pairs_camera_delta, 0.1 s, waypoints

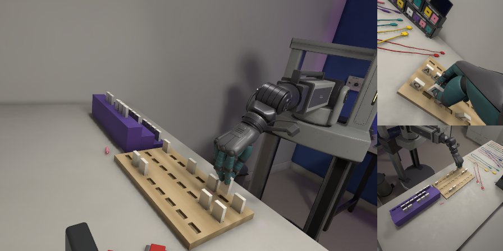R 97 128 599, -20 93 30, -77 4 -63, 5, tips 15 38 122, 23 58 122, 6 58 122, -8 29 70, -16 30 61. Base. Camera 1200, 17 -93 -33

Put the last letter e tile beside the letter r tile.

position x=-4 y=-46 z=-2 grip=-5 thumb thumb_x=+2 thumb_y=+18 thumb_z=-7 index index_x=-1 index_y=-8 index_z=-3 middle middle_x=+0 middle_y=-9 middle_z=-4 ring ring_x=+0 ring_y=-1 ring_z=-4 little little_x=+0 little_y=+0 little_z=-2 | base forward=+0 left=+0 turn_left=+0.0
